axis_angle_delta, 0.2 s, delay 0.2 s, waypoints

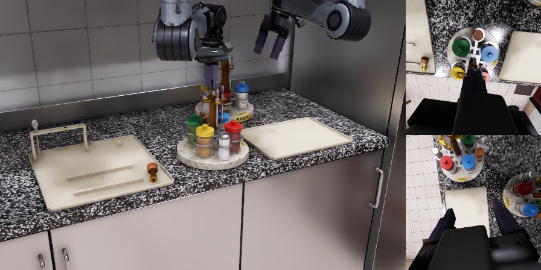R 269 -165 1147, -3 37 -93, 100 9 0, 80. L 238 58 1078, 0 2 -100, -8 -100 -2, 5. Base. Camera -1056 720 1522, 83 -41 -39, -44 -90 1

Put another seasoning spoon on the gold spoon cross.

right position: 0.0 0.0 0.0
left position: 0.0 0.0 -1.2; rotation: -0.98 -0.17 0.06 0.9; gripper: 0.0
base: 0.0 0.0 0.0
